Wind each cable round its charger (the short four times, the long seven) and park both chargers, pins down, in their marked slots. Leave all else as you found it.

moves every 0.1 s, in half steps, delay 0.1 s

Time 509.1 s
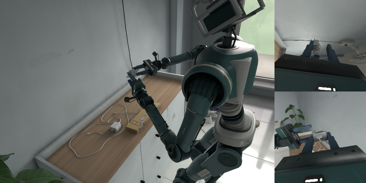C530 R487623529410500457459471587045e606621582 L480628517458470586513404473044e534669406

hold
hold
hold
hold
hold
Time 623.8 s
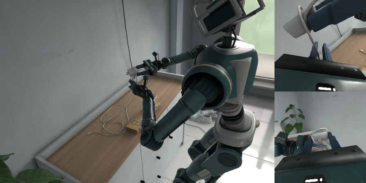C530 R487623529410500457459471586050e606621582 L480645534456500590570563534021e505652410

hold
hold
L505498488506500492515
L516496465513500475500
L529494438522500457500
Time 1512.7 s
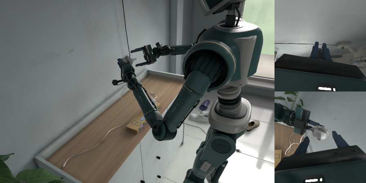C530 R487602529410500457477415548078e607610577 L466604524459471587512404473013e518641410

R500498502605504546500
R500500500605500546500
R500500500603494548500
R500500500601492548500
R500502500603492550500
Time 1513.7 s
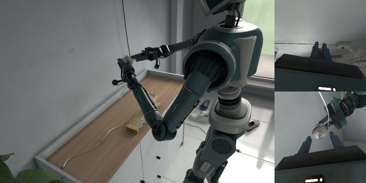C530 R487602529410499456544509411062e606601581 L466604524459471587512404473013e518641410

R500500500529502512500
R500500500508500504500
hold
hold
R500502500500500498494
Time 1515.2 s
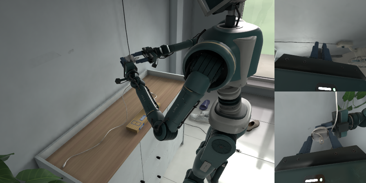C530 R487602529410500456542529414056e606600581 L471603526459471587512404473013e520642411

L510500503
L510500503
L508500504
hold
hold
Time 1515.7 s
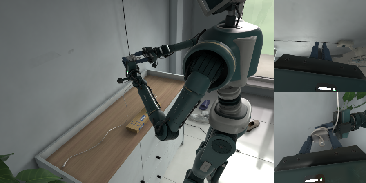C530 R487602529410500456542529414056e606600581 L473603527459471587513404473013e521643412

R500500500500500500460
R500500500500500500460
R500502500500500500460
R500500500500500500460
R500500500500500500490
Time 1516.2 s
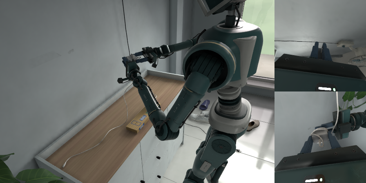C530 R487602529410500456542529414050e606600581 L473603527459471587513404473013e521643413

R500500500500500500490
R500500500500500500490
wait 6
R500502500
hold
hold
L500498500500500498513
hold
L500500500500500500500
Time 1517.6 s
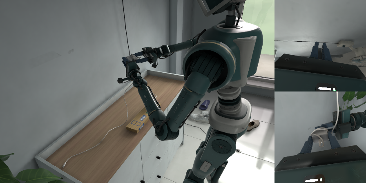C530 R487603529410500456542529414050e606600581 L473603527459471587512404474017e521643412

hold
L500502500500500500533
L507506486
L518512463
R500498498 L530524436496498508500
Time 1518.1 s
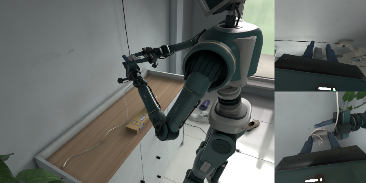C530 R487603529410500456542529414050e606600581 L474604526459471587512404474044e522643411

L543534417489496519500
L544536433474492540500
L536532466458488567500
L528530492447486583500
L522530501445484587500
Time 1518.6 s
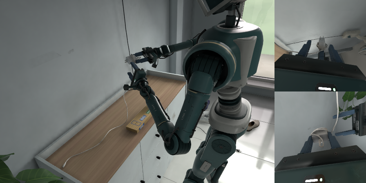C530 R487602529410500456542529414050e606600581 L484612510462476589541409493059e528643391

L520530501445484587500
L520528501445484585500
L516526499448484579500
L512526497454486571500e452456501
L510520497463490556500e472474504
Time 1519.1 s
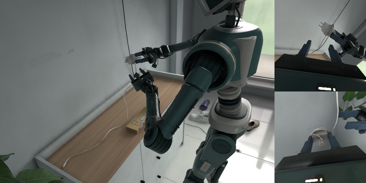C530 R487603529410500456542529414050e606600581 L489620509461494592590474536059e508626384

L508514500472494542500
L506508500483496525500
hold
hold
L500498502500500502487
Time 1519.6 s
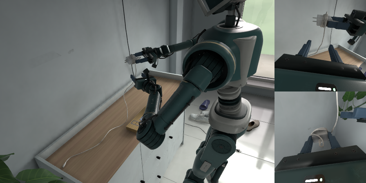C530 R487603529410500456542529414050e606600581 L490623509457500590589514543059e503622385

L499500512493500516500
L497500526486500531500
L491500547480500541500
L483502561479500545500
L478502563486500531500
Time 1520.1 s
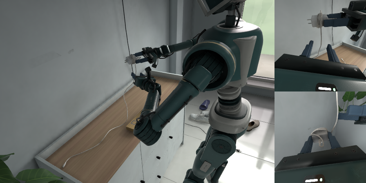C530 R487603529410500456542529414050e606600581 L489623516457500590583540539046e498621394

L475502557
L480500543498500500500
L486498531500500500462
L493500516500500500500
hold
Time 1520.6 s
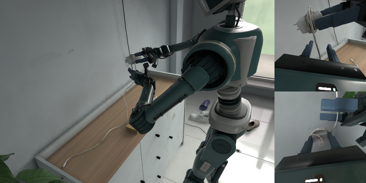C530 R487603529410500456542529414050e606600581 L484623529457499590578550537041e496621405

L500500500
hold
hold
hold
hold
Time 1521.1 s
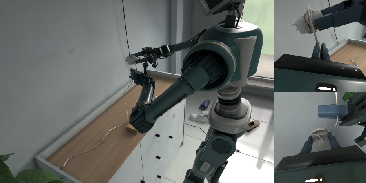C530 R487603529410500456542529414050e606600581 L484623529457500590578550537007e496621405

hold
hold
L500500504
L498502506
L498502508
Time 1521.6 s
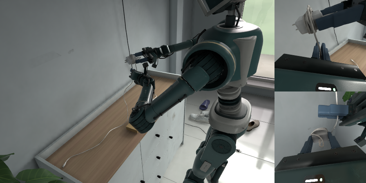C530 R487603529410500456542529414050e606600581 L484623529457500590578550537007e496621405

L501500510
L501500512
L501502512
L501502510
L500500506
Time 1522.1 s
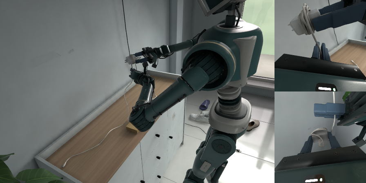C530 R487603529410500456542529414050e606600581 L483624532457500590578550537007e496622408

hold
hold
hold
R500500500473498489500 L498500500
R500500500444498475500 L496500498
R500500500420498460500 L492500502
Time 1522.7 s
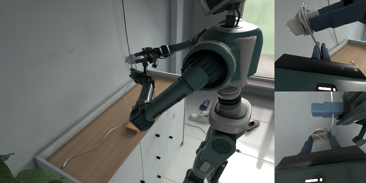C530 R487603529410500456543521412050e606600581 L483624533457500590578550537007e496622409

R500498500405500451500 L490498507
R500498500399500448500 L488496509
R502500498397500448500e496486504 L488496507
R500500500397500448500e496482506 L490498507
R500500500391500444500 L494498504
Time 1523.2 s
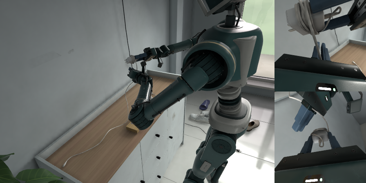C530 R487603529411500455530426440050e605597582 L480623534457500590578550537007e495621410

R500498500395500446500
R500498500397500450500
R500498500397500448500
R500500500397500448500
R500500500397502448500
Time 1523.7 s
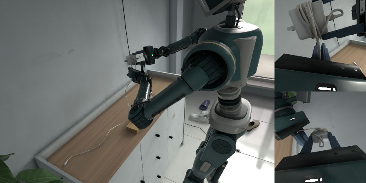C530 R487603529411500455488404525050e603591584 L480623535457500590578550537007e495621410

R500500500397504448500e500498500
R500498500401508450500
R500500502401512450500
R500500502399510452500
R500498500395504454500
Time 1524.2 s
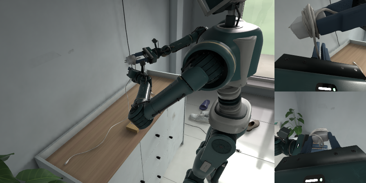C530 R486602529408502461461489591050e603590584 L480623535457500590578550537007e495620410

R500500500395500454500
R500500500395496456500
R500500498393494454500
R500500498395492454500
R500498500395496452500
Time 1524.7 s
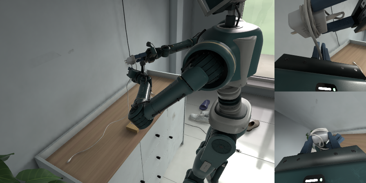C530 R487603529410501457473577558050e606600582 L480623535457500590578550537007e495620410

R502500500397498450500
R502498500397500448500 L500500500500500498500
R500500500397500448500 L500500500502500496500
R500500500397500448500 L500500500504500494500
R500500500399498448500
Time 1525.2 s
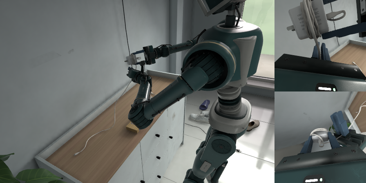C530 R487603529411499455517592465050e606602581 L480623535457500590579549537007e495621410

R500498500399498448500 L500500500502500496500
R500498500397500448500 L500500500502500494500
R500500500397500448500 L502500500502500496500
R500500500399500448500 L502500500502500498500
R500500500397500448500
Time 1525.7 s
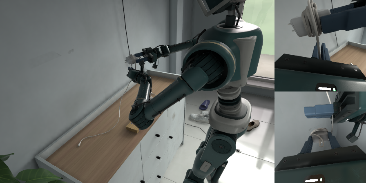C530 R487603529411499455545508411050e606600581 L480623535457500590581544538007e495621410

R500498500399500448500
R500498500397500448500
R500498500397500448500
R502500498397500450500
R500500500397500450500e500490504
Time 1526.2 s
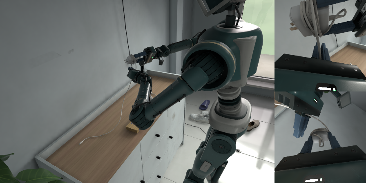C530 R487603529411500455524415453050e605598582 L480623535457500590581544539007e496622410

R500500500397498448500e496484504
R500498500399498448500e494478506
R500500500397500446500e496472508 L500500500500500498500
R500500500399502448500
R500498500411504455500e496486502 L502500500502500498500
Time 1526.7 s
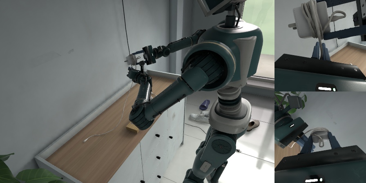C530 R487603529411500455477414546050e604594583 L480623535457500590582543539007e496622410

R500500500424506462500
R500500502432506466500
R500500500438502469500e508536492
R500498498449496477500 L500500502500500498500
R500498500469496488500
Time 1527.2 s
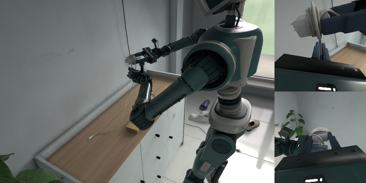C530 R487603529409501458459477588050e605595583 L480623535457500590582542539007e496622410

hold
hold
hold
hold
hold
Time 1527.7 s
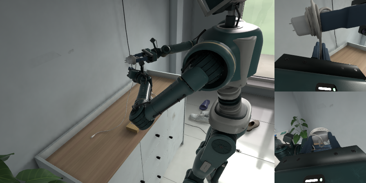C530 R487603529410500456456492590050e606603580 L480623535457500590582541539007e496622411

hold
R500498498
hold
hold
hold
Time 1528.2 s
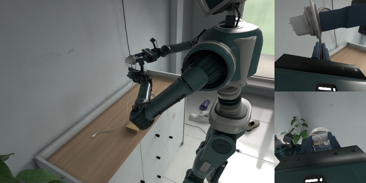C530 R487602529410500456456491590050e606603581 L480623535457500590582541539007e496622411

R502498500 L500500500500500500523
R502496502 L504500492
L523500453
L543504409
L554520395500500498500
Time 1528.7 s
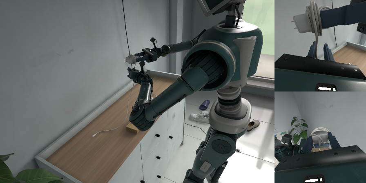C530 R487602529410500456456492589050e606602581 L482623531457500590582541539029e496622407

R500500500502500498500 L555544405502500492500
R494506508505496490500 L550576429501498486500
R487512515511490479500 L545598449501498482500
R481528519518484469500 L544610459501498478500e556534467
R479546525524482461500 L542614464503498478500e555530473
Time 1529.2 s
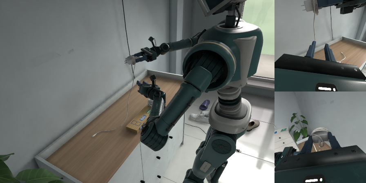C530 R485603531412509453452491587050e604599582 L496638509457504590586533540030e508627385

R479570523524482463500 L542616464503498478500e553528479
R481588519522484469500 L544616463501498478500e547524485
R485596513518488473500 L544614465501498478500e540520492
R487594511519490475500 L542612466501498478500e534518498
R490598509523488475500 L538602466501498480500
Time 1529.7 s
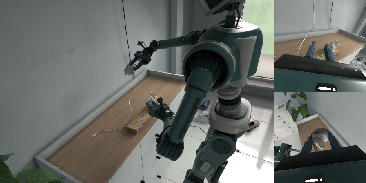C530 R480623536429545446437493577050e593596580 L508669499457511589590514542030e521634380

R496598502524488471500 L532588472501498482500
R511592485530488466500 L525566479499500486500
R526582468534486466500e451472483 L517544485499500490500
R536574458534486466500e453470481 L508524492
R539568450534488466500e448476473
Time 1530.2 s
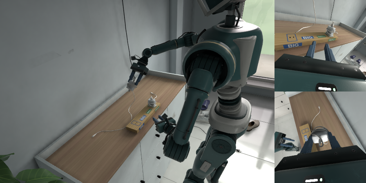C530 R481648533453575454426494567050e580594574 L517690492458517589591500542030e526638382

R531564440534490468500e440484459
R518558435532490472500e429490444
R506550430531490474500e420492426
R498542426527492476500 L500500500
R492538424525494481500
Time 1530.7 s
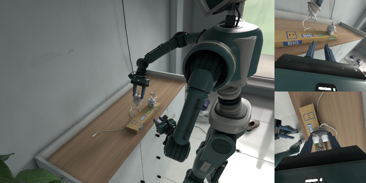C530 R488666517481596477418498558050e562590561 L517691491458517589591500543030e527638382

R490538424523496485500
R485536421519496487500
R486534423517496487500
R486524437512496491500
R488514457506498496500
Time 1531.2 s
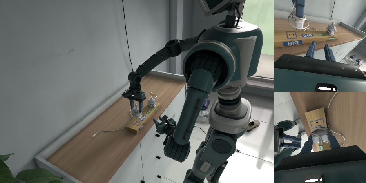C530 R485676496498600497416500554050e547595533 L517691491458517589590500543030e527638382

R493506480
R498502492
hold
hold
R496504502
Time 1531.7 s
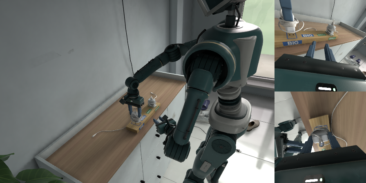C530 R483678490500600499415500553050e545597524 L517691491458517589591500543030e527638382

R492508504
hold
hold
hold
R500500502502500500500
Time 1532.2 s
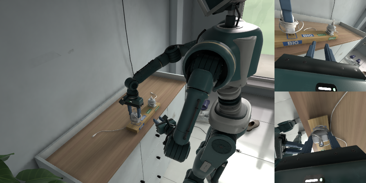C530 R482679490500600499415500553050e545598522 L517691491458517589591500543030e527638382

hold
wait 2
R500500498
R500502496
R500504496
R500508498
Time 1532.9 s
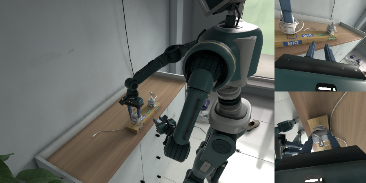C530 R482680490500600500415500553050e545598521 L517691491458517589591500543030e527638382

R500512500
R500500500
hold
hold
hold
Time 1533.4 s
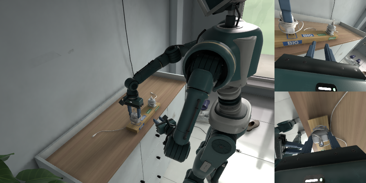C530 R482680490500600500415500553050e545598521 L517691491458517589591500543030e527638382

hold
hold
R502500500
R502498500
R502498502
R502498502
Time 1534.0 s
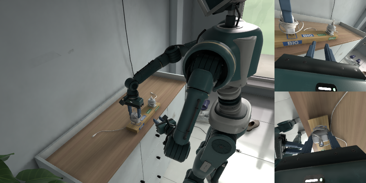C530 R483679490500600500415500553050e545598522 L517691491458517589591500543030e527638382

hold
hold
R502500502
hold
hold
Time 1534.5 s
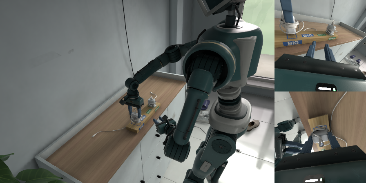C530 R483679491500600500415500553050e545598523 L517691491458517589591500543030e527638382

R500498502
hold
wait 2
R500500498
hold
R500502498
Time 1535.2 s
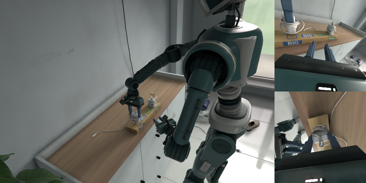C530 R483679491500600500415500553050e545598523 L517691491458517589591500543030e527638382

R500506500
R500508500
R500510500
R500510500
R500512500
